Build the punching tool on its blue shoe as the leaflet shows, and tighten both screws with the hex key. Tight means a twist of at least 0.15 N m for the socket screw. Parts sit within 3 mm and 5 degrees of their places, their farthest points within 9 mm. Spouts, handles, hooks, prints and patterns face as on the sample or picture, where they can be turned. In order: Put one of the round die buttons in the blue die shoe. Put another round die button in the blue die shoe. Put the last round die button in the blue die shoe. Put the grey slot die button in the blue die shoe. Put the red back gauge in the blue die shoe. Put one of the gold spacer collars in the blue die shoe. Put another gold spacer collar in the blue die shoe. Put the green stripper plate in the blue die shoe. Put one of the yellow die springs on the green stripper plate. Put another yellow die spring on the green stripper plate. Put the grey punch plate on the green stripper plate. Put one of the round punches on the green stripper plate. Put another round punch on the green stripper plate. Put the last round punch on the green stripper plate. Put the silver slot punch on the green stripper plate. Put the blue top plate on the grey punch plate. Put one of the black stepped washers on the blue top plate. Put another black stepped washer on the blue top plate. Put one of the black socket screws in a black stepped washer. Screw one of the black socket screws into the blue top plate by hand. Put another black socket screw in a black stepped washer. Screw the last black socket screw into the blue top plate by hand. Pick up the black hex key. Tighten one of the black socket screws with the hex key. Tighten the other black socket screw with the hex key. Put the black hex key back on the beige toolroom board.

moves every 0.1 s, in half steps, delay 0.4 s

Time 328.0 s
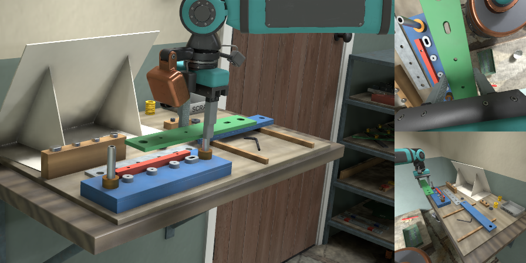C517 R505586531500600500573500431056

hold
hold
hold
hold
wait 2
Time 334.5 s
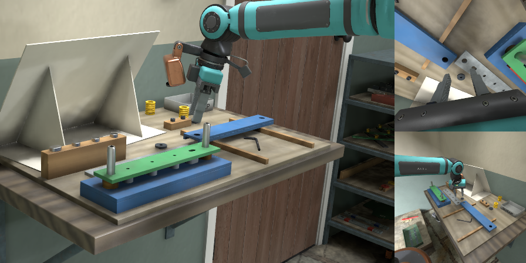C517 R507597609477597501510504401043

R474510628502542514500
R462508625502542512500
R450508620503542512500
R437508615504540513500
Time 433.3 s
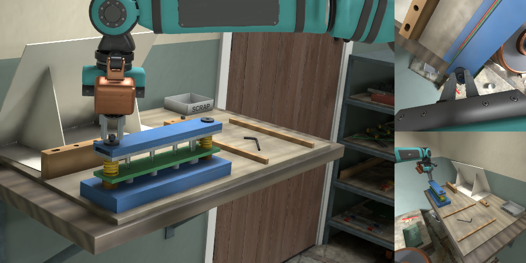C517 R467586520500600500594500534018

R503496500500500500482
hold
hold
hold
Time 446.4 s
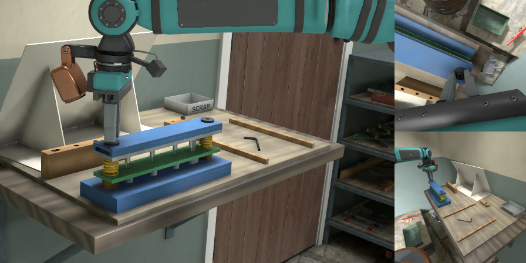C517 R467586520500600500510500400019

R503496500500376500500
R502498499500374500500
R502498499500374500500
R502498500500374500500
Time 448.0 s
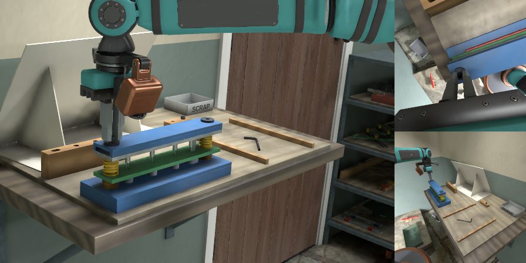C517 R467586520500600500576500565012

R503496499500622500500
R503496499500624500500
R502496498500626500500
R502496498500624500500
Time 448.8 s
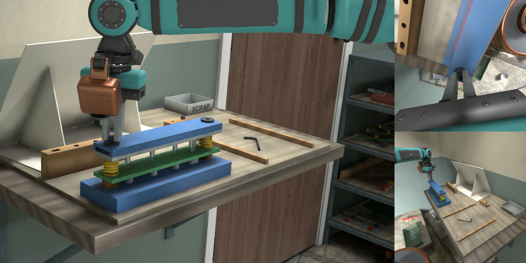C517 R467586520501600500594499465012

R503496499500624500500
R503496499502624501500
R502496498502626500500
R502496500500626500500
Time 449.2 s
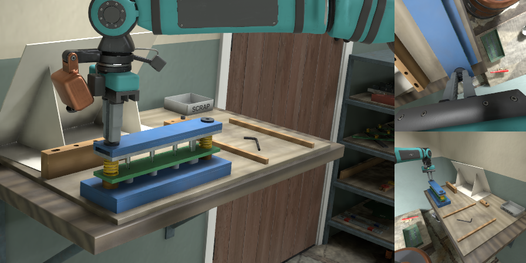C517 R467587520500600499540499408012

R502496499500626500500
R502496499500624500500
R502496499502624499500
R503496500501626498500
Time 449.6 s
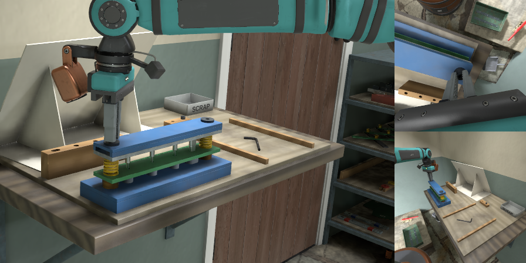C517 R467587520500600500462500408012

R503496499500626500500
R502498499500626500500
R502498498500624500500
R502498500500624500500
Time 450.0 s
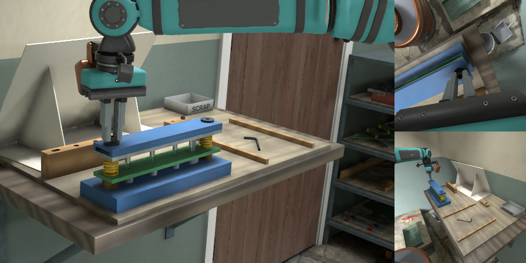C517 R467587520500600500407500463012

R502498499500626500500
R502498499500626500500
R503498500499626499500
R503496500498600499500
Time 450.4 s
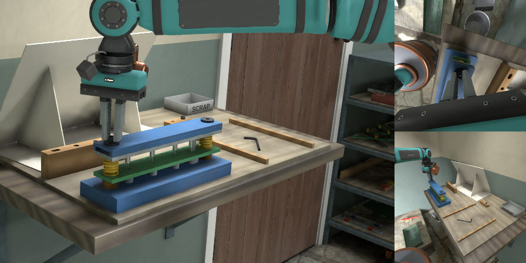C517 R467587520500600500409500542012

R503496499500558500500
hold
R502496498500504500500
hold
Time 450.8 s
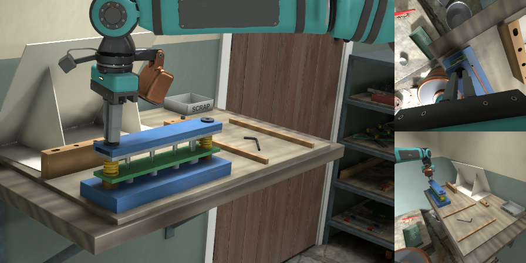C517 R467587520500600500467500594012

hold
R502496498500500500510
R502496498500500500507
hold
hold
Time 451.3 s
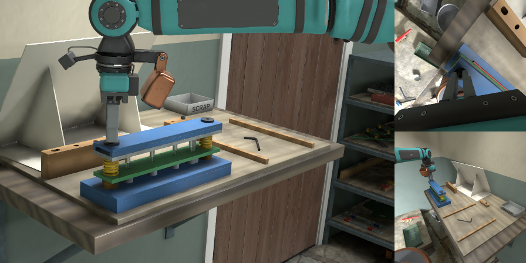C517 R467587520500600500482500598012

R504498501500476500500
R504498501500432502500
R502498498500396502500
R503498499500380500500
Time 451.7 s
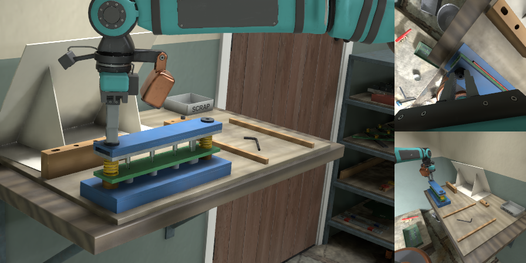C517 R467587520500600500482500598019

R501498498502376501500
R501498498502374501500
R503496498501374502500
R504496498500374500500
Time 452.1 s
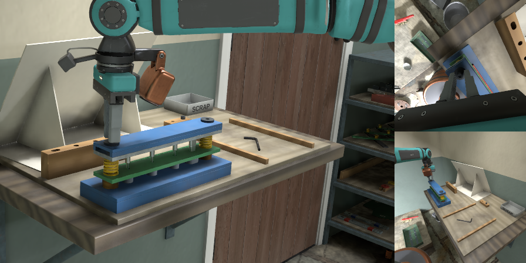C517 R467587520500600500441500581019

R504496499500374500500
R502498500500376500500
R502498498500376502500
R503498499499376502500
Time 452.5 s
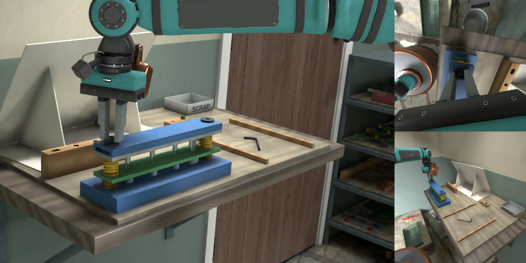C517 R467587520500600500401500514019

R503496499500374500500
R503496500500374500500
R502498499500374500500
R504498498499376503500
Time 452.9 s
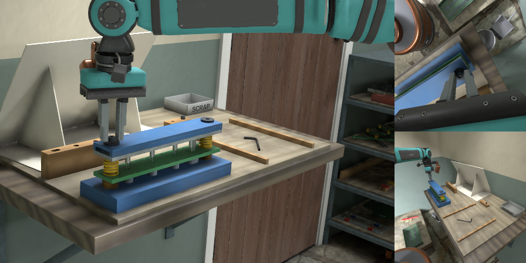C517 R467587520500600500421500438019

R504498499500376502500
R504496500500376502500
R502496498500374500500
R503496499500374500500
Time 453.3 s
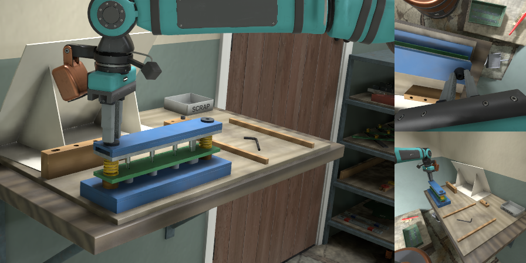C517 R467587520501600500490500400019

R503498499500374500500
R503498500500376500500
R502498499500376500500
R502498499500374500500
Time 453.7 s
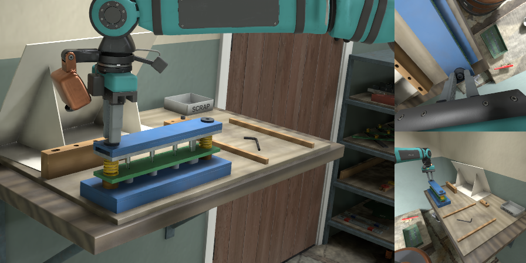C517 R467587520500600500565500424019

R502496498500374500500
R502496498500374500500
R502496499500400500500
R503498499500442500500
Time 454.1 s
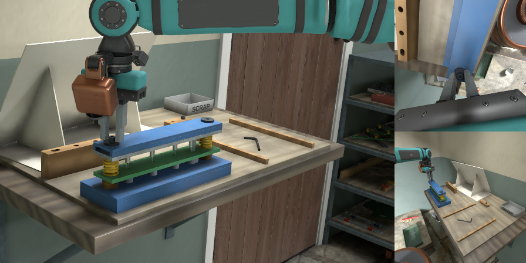C517 R467587520500600500600500494019

hold
hold
R503498500500500500481
hold
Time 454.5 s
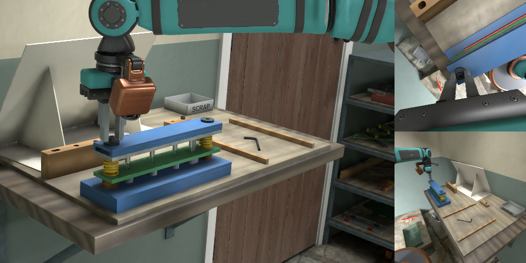C517 R467587520500600500579500561019

hold
hold
R503498500500524500500
R503498500500568500500
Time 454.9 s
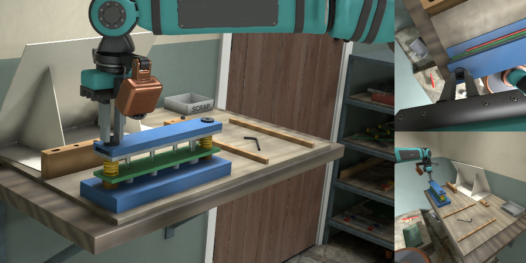C517 R467587520500600500576500565012

R503498500500604500500
R503498499500620500500
R503498499500624500500
R502498498500626500500
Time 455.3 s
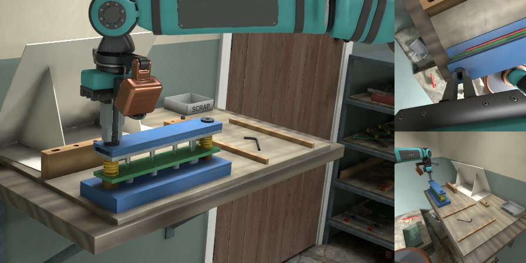C517 R467587520500600500582500558012

R502498498500626500500
R504498499500626500500
R504498498500624500500
R503498500500624500500
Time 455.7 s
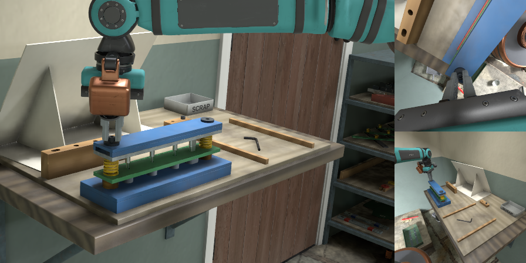C517 R467587520500600500599500485012

R503498500500624500500
R503498499501626498500
R503498499501626498500
R502498498500626500500
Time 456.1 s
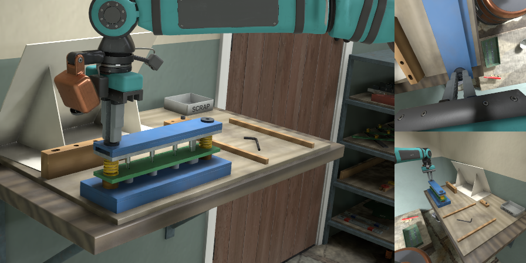C517 R467587520500600500558500418012

R502498500500626500500
R504498499500624500500
R504498498500624500500
R502498499502624499500
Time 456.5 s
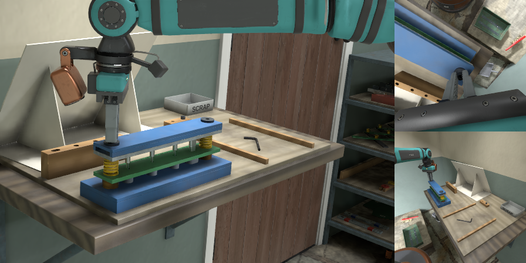C517 R467587520501600499481500402012

R503498500501626498500
R503498499501626498500
R502498499500626500500
R502498498500626500500
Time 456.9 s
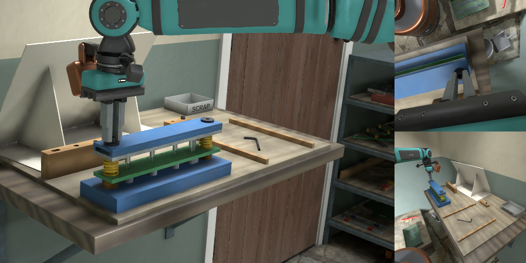C517 R467587520500600499416499445012

R502498500500624500500
R502498499500624500500
R502498499500626500500
R501498499500626500500
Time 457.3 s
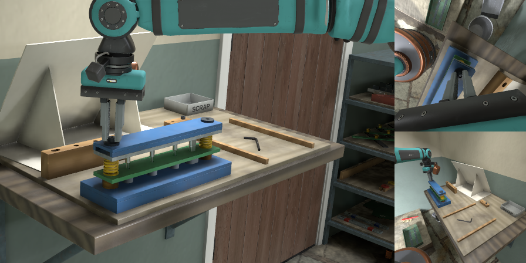C517 R467587520500600500403500523012

R503498500500602500500
R503498499500558500500
hold
hold
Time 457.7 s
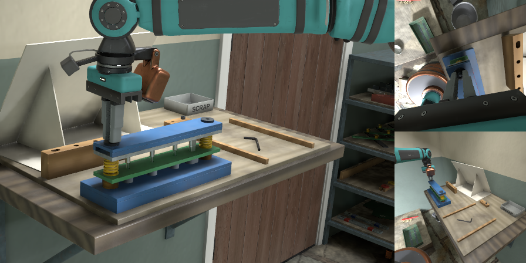C517 R467587520500600500449500586012

hold
R502498498500500500510
R502498498500500500507
R502496498500492500500
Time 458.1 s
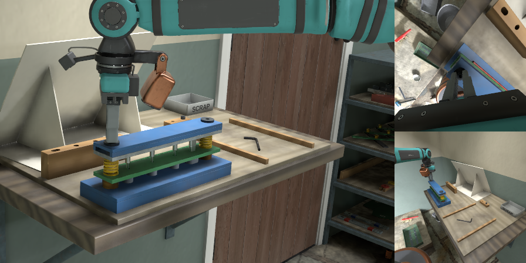C517 R467587520500600500482500598012

R504496499500456500500
R504496499500414500500
R502498499500384500500
R503498499500376500500
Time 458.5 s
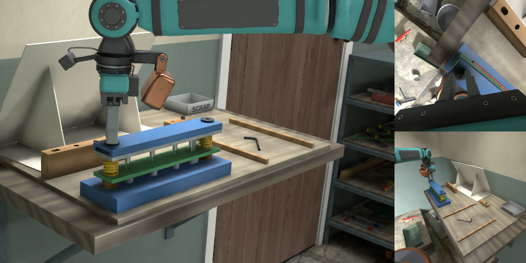C517 R467587520500600500482500598019

R503498500500374500500
R503496500500374500500
R502496499501374502500
R502496499501376502500
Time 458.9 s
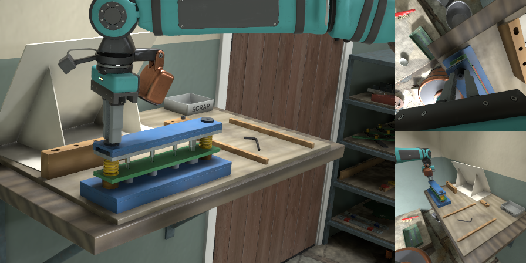C517 R467587520500600500434500575019

R504498497500376502500
R504498498500374500500
R502498499500374500500
R503496499500374500500
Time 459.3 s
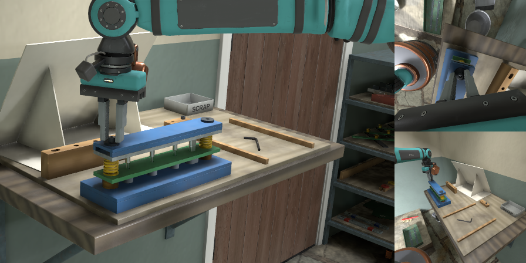C517 R467587520500600500400500504019

R503496500499376502500
R503496500498376501500
R502498499500376500500
R502498499500374500500
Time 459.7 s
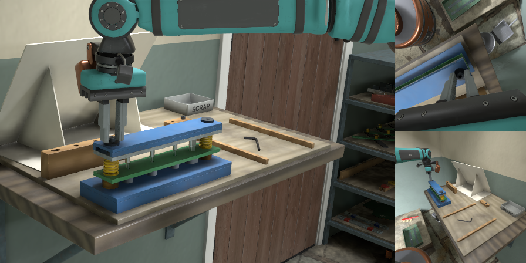C517 R467587520500600500428500430019

R502498498500374500500
R504496500500374502500
R503496499499376502500
R503498499500376500500
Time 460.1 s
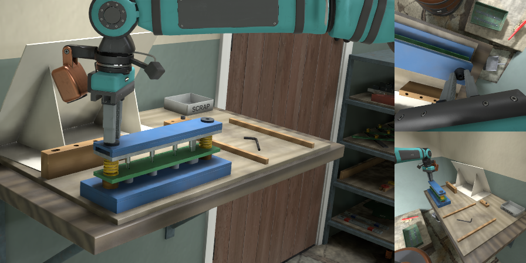C517 R467587520500600500500500400019

R501498498500376500500
R502498499500374500500
R504496498500374500500
R504496499500374500500
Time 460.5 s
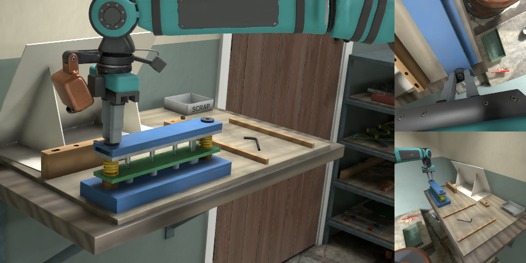C517 R467587520500600500572500431019

R502498500500376500500
R502498500500382500500
R503498499500420500500
R503498499500462500500
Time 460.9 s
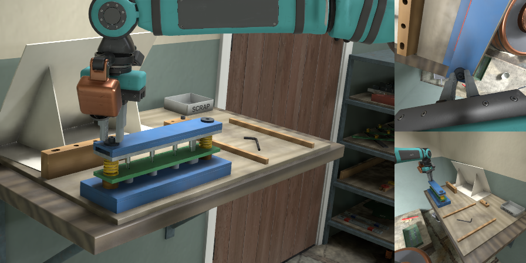C517 R467587520500600500600500504019

hold
R503496500500500500481
hold
hold
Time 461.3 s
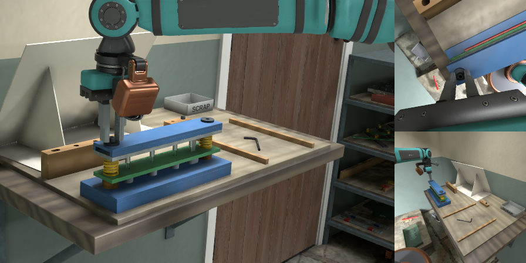C517 R467587520500600500577500563019

hold
R504496498500506500500
R504496498500544500500
R504496498500586500500
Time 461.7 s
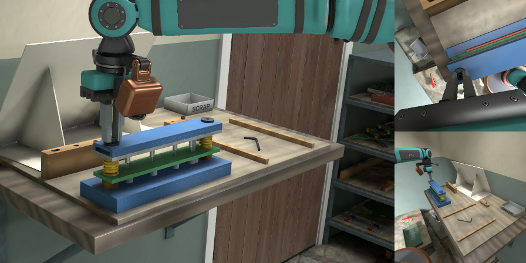C517 R467587520500600500577500564012

R504496498500616500500
R503496499500624500500
R502496499500626500500
R502496498500626500500
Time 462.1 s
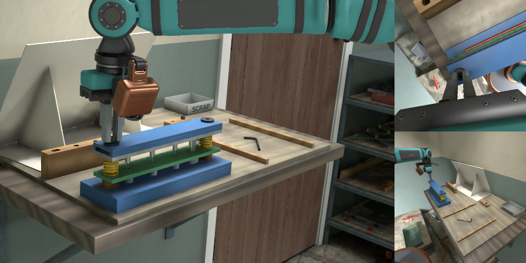C517 R467587520500600500590500544012

R504496497500626500500
R504496499500626500500
R503496498500626500500
R501496499500626500500
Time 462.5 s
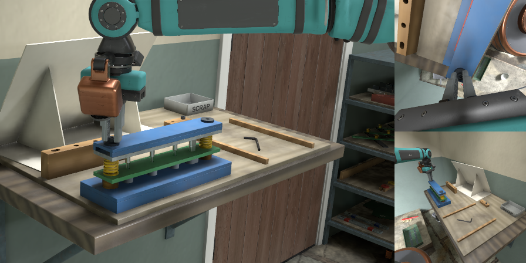C517 R467587520500600500594500466012

R503496500500624500500
R503496499500624500500
R502496498500624500500
R502496498500626500500
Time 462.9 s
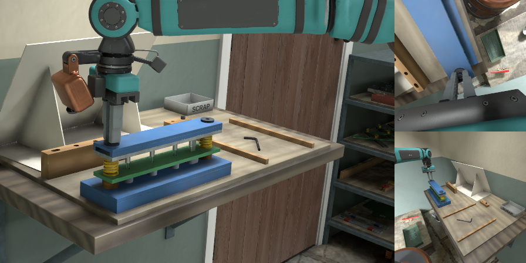C517 R467587520500600500540500408012

R502496500500626500500
R502496499500626500500
R502496499500626500500
R503496500500624500500
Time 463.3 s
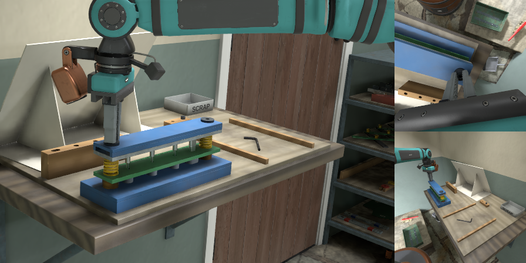C517 R467587520500600500462500407012

R503496499500624500500
R503496499501626498500
R502496498500626498500
R502496500500626498500
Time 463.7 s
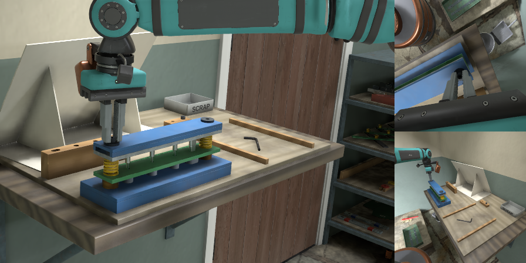C517 R467587520500600499407500463012

R504496499500626500500
R502496499500626500500
R502496499500626500500
R503498500500618500510
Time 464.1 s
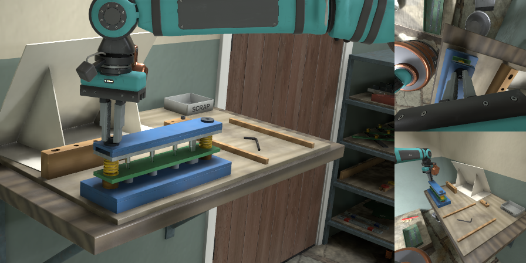C517 R467587520500600500409500542012

R503498499500582500508
hold
hold
hold
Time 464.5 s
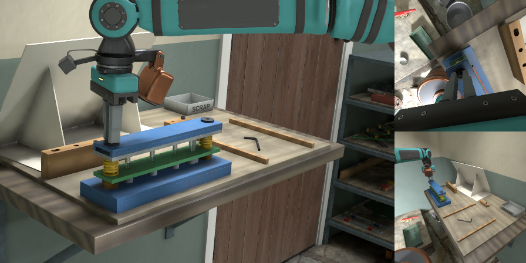C517 R467587520500600500466500594022

hold
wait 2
R502480498
R506464503500496500500
R512458523500476500500
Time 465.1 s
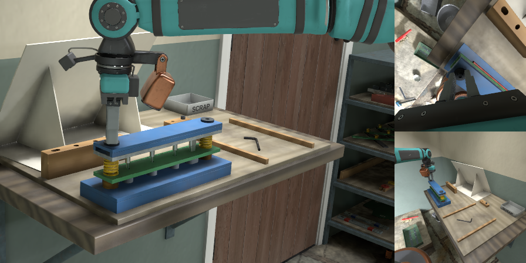C517 R467587520500600500482500598020

R520464544500454500500
R525480561500436500500
R528494568500426500506
R530506570502422501500
R530510570502422501500
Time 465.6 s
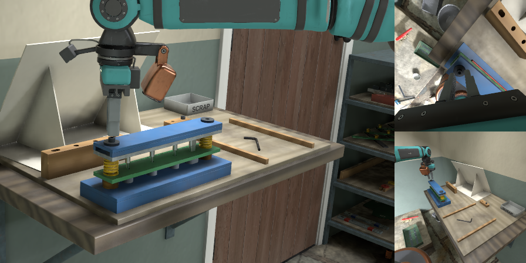C517 R468582523500600500474500596020

R531512571502422501500
R530514571500422500500
R530514573500422500500
R530514573503424501500
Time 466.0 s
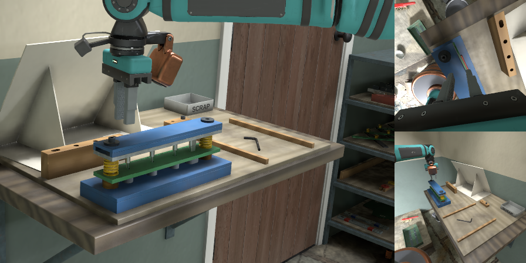C517 R472581535500600500433500574026

R530512572503424501500
R530512570502422501500
R531512570500422500500
R532514571500422500500
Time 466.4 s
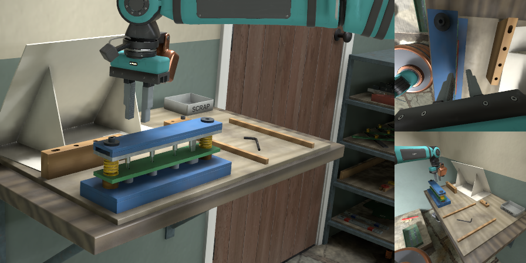C517 R477585549500600499405501533026

R531512572502422500500
R530512573502422500500
R529512571502422501500
R530514572500422500500
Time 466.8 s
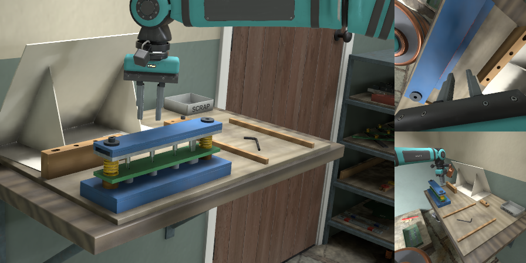C517 R483587562500600499401500483026

R530514572500422500500
R529514572501422501500
R530512572501422502500
R531512571501424502500
